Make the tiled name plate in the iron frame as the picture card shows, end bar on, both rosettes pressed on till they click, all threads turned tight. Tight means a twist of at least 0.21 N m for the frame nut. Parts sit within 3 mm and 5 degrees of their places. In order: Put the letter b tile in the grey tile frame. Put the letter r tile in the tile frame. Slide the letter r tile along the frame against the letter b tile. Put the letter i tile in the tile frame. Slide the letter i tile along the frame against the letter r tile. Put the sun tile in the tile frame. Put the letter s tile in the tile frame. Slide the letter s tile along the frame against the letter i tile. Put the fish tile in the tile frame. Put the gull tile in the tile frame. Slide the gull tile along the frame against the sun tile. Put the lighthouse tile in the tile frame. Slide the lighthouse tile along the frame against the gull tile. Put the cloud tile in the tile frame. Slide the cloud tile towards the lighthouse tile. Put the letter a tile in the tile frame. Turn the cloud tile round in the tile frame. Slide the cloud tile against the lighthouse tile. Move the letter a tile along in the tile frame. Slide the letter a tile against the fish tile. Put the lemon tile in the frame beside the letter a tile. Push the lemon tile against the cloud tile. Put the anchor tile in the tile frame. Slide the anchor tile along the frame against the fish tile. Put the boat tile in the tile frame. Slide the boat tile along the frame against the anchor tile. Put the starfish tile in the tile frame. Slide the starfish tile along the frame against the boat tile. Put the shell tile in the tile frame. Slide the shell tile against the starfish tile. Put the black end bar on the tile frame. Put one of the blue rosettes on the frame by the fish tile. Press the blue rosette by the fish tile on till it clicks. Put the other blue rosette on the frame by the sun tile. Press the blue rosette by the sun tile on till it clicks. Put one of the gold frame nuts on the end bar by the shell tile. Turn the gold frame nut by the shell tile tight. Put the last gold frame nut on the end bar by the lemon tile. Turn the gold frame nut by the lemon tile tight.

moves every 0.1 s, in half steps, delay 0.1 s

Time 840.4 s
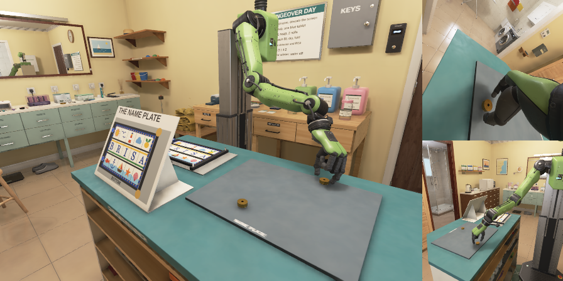C519 R586584398478597492535500406026t515519625i515575626m506543574r490540566e548523485

hold
hold
R502504500
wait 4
R504506499
R506506500500500500500
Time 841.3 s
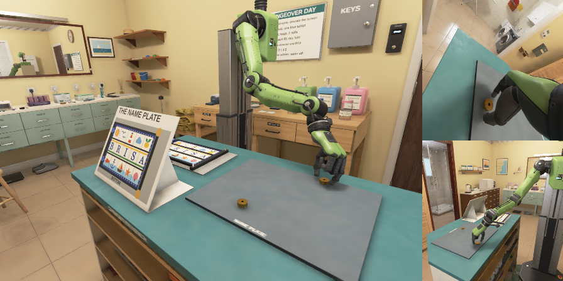C519 R586585398478597492535500406026t515519625i515575626m506543574r490540566e548523485

hold
hold
hold
R504508501499500498500
R506512501
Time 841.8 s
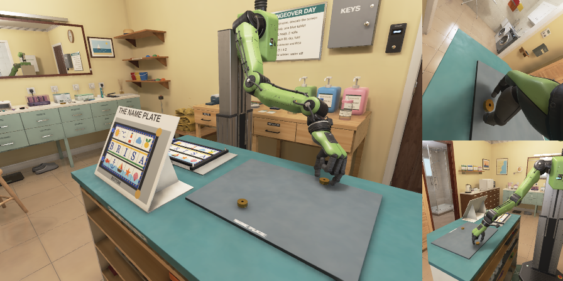C519 R587585398479597492535500406026t515519625i515575626m506543574r490540566e549523485

R504514501
R504512501
hold
hold
hold
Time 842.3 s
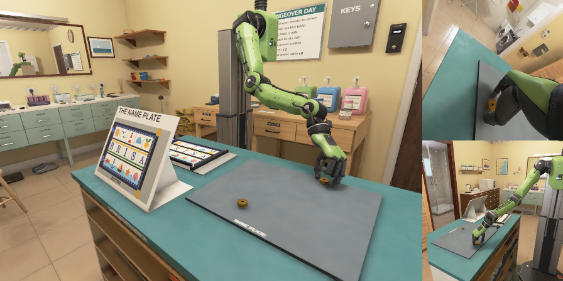C519 R587587399480598492535500406026t515519625i515575626m506543574r490540566e549523485

Rt500509500i500491500
Rt500512500i500487500
Rt500512500i500487500
Rt500502499i500497499
Rt501505498i501494498m500500499r500500499
Rt501509497i502490496m500500497r500500497
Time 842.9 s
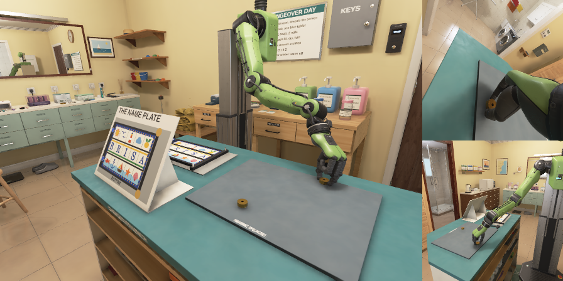C519 R587587399480598492535500406012t515527625i515566626m506543574r490540566e549523485

Rt501511497i502489497
Rm500500497r500500497
Rm500500497r500500497
Rm500500497
Rm500500497r500500497
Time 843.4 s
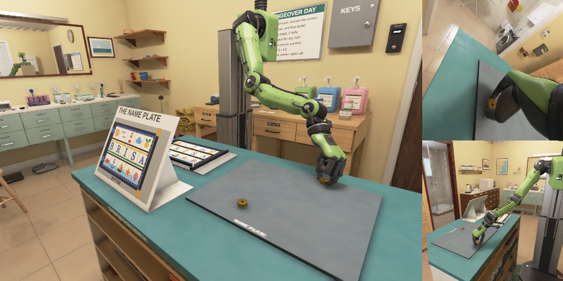C519 R587587399480598492535500406011t515528624i516565625m507544570r490540561e549523485

R502500499
R504496499m500500497r500501497
R504486499
R504478501500502502500m500500497r500501498
R502476500
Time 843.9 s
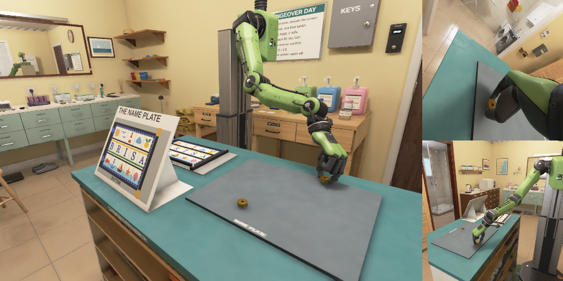C519 R587585398479597492535499406011t515528624i516565625m507544566r490541557e549523485

R502482500
R504490501m500501498r500501499
R504498501500500500500
hold
hold
hold
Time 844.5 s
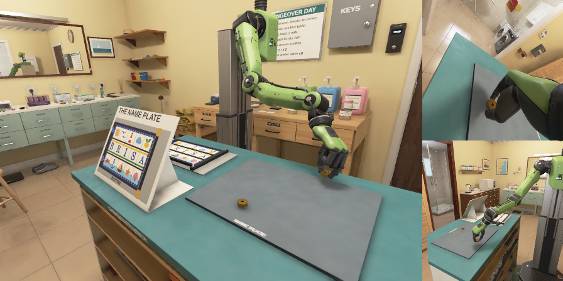C519 R587581398478597492534499406011t515528624i516565625m507545563r490542556e547523485

R504498501
R504484501e498482500
R502468500e498464500
R502454500e498452500
R502454500e498454500
R502460500e500456500
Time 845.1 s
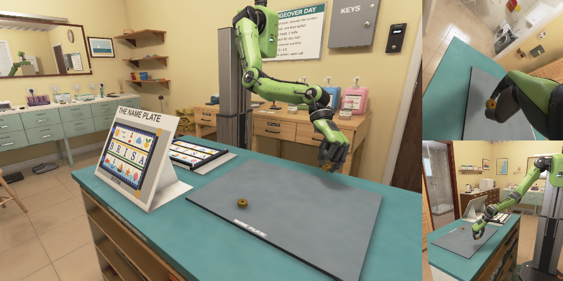C519 R587575398478597492534499406011t515528624i516565625m507545563r490542556e547517485

R502474500e500464500
R504490499
hold
hold
hold
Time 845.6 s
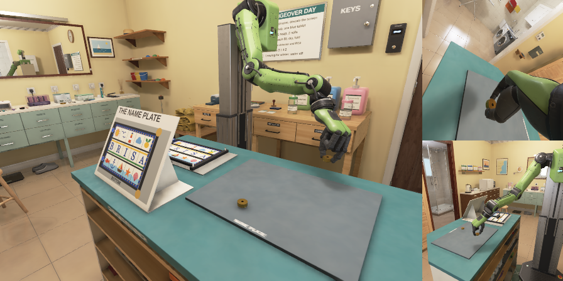C519 R587569398479597492534500406011t515528624i516565625m507545563r490542556e548510485

hold
R488510507502506500500
R469522515506516500500
R436536525510532501500
R409542533513546499500
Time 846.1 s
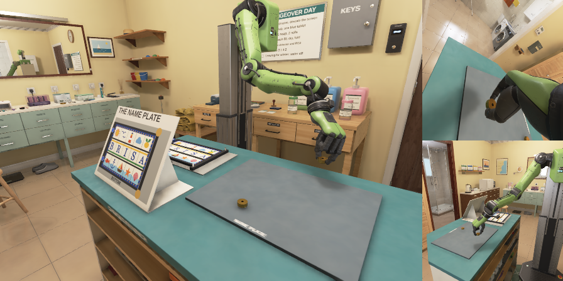C519 R583571400478598496527502404011t515528624i516565625m507545563r490542556e546511486

R389534532510556501500
R383522528506562501500
R382510526501566502500
R383506530497566503500
R383506536494566507500
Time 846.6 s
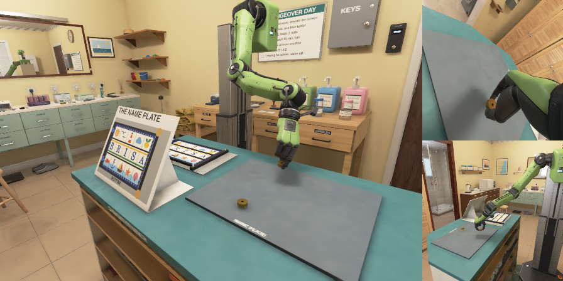C519 R554577409481597513475508404011t515528624i516565625m507545563r490542556e532512488

R383512545493564511500
R388514552491562512500
R397514554490556514500
R423512544493542513500
R451508529496526509500
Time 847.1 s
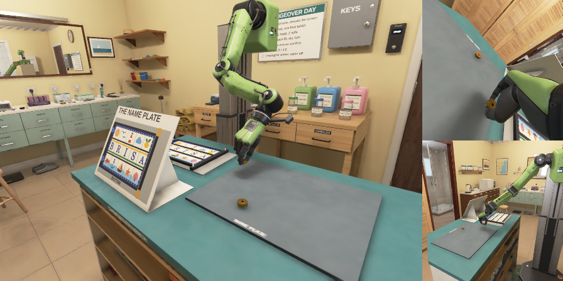C519 R525579421480597515429497430011t515528624i516565625m507545563r490542556e517510492

R480506514497514505500
R495504505
hold
hold
hold
R505506497
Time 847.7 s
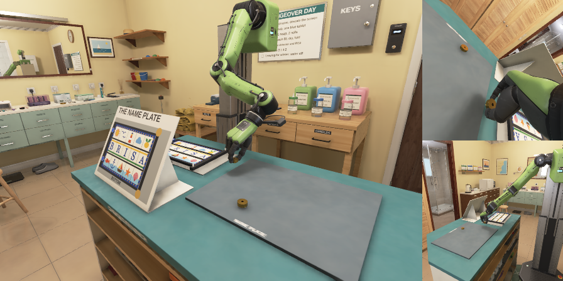C519 R520579424479596515423493437011t515528624i516565625m507545563r490542556e514510494

B500500499
B500500490
B500500473
R502506500 B500500454
B500500441
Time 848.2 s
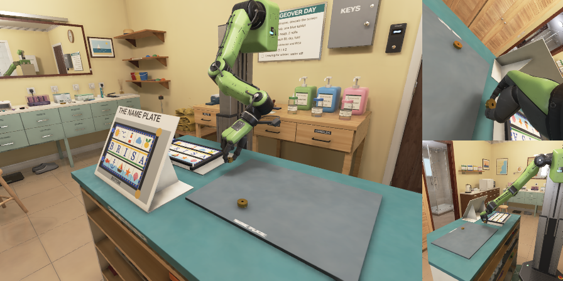C519 R513579426479596516420493440011t515528624i516565625m507545563r490542556e511510495

R500506500 B500500436
B500500438
B500500448
B500500463
B500500482
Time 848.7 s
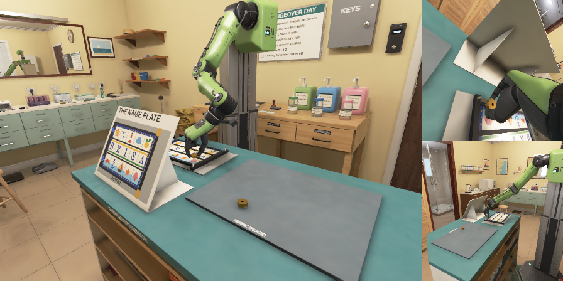C519 R481579439483596520410493458011t515528624i516565625m507545563r490542556e494510507

R506504496t502510498r500501500
hold
hold
hold
hold
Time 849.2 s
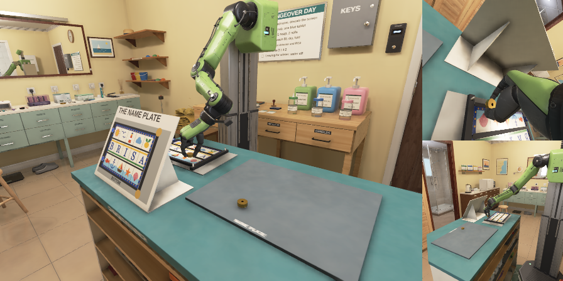C519 R479579440484596521409493459011t517528624i516565625m507545563r490543556e491510509

hold
hold
hold
hold
hold
R508506488502494498500
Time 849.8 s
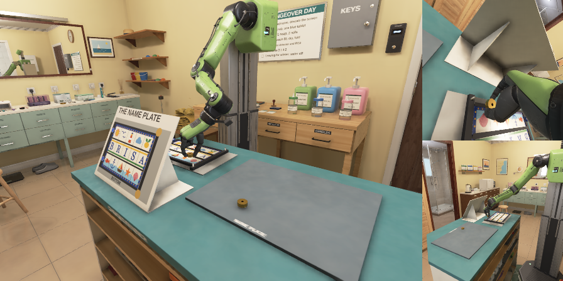C519 R478579441484596521409493459011t517528624i516565625m507545563r490543556e491510509

R511508476504488496500
R517510462504484494500
R519512458504482494500t500510497
R515514466504484494500
R511516478502488496500
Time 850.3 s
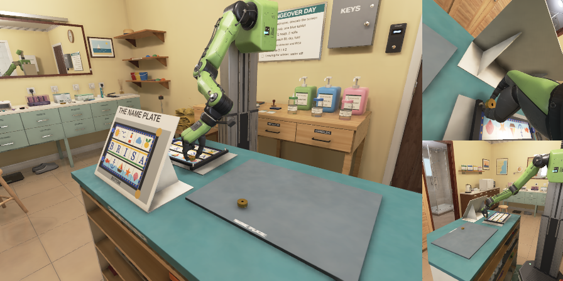C519 R481580433485596522414499449011t517528624i516565625m507545563r490543556e495510505

hold
hold
R502504496498500500500
hold
hold
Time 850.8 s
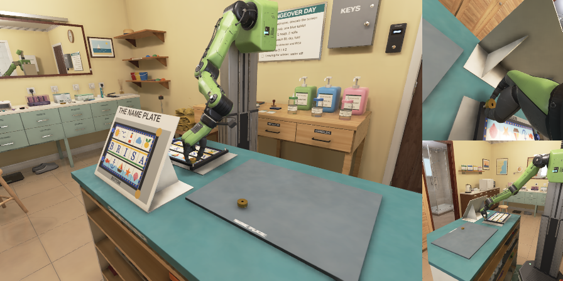C519 R482581432486597521416500446011t516528624i516565625m507545563r490543556e496510504

R504506498
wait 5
R504506496t499510498
hold
hold
R504506498
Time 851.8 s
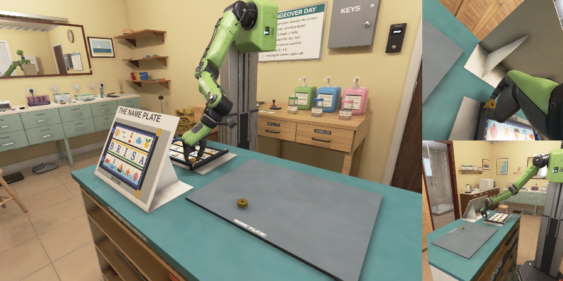C519 R482582432486597521416500446011t515528624i516565625m507545563r490543556e496510504

hold
R502506500498500500500
R502508500
R502508500498498500500
R502510498498498500500
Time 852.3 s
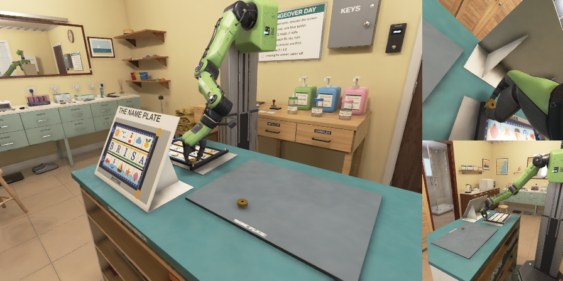C519 R482582432486597520416500445011t515528624i516565625m507545563r490543556e496510504

R502510498
R502510498498500500500
hold
R504508498
hold
